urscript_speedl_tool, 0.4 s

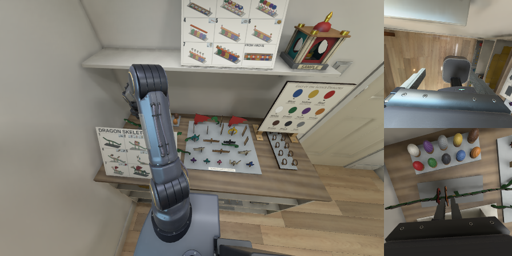R -282 591 561, 3 99 17, 98 0 -21, 13. L -449 438 -222, 0 100 0, 7 0 100, 110. Base. Head -86 49. Camera 761, 0 76 65, 100 0 0

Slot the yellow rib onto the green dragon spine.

speedl(in_tool([0.054, 0.184, -0.047, -0.08, -0.04, 0.60]), a=5) # right
rq_move(218) # right
speedl(in_tool([0.000, 0.000, 0.000, 0.00, 0.00, 0.00]), a=5) # left
rq_move(0) # left
set_base([0.000, 0.000, 0.000])
set_head([0.00, 0.00])
